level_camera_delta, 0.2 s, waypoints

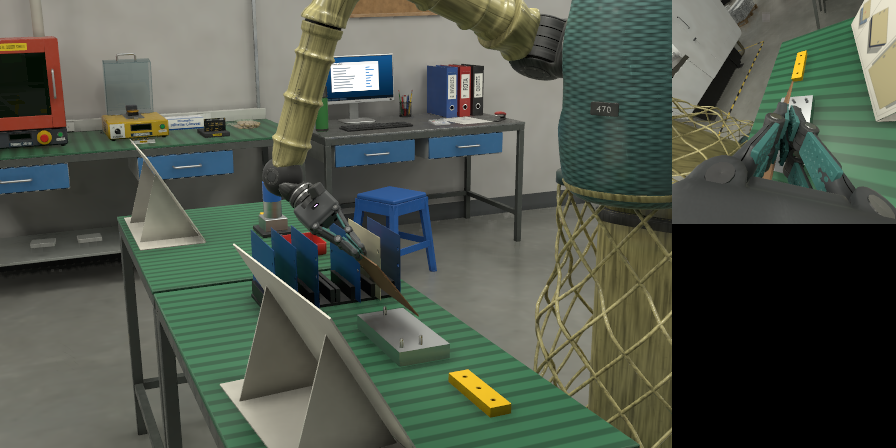R 29 474 1635, 65 56 -51, -74 61 -28, 2. Base. Camera 1468, -1 25 97, 100 2 0

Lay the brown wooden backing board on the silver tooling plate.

R503520484507501483498 B500500500
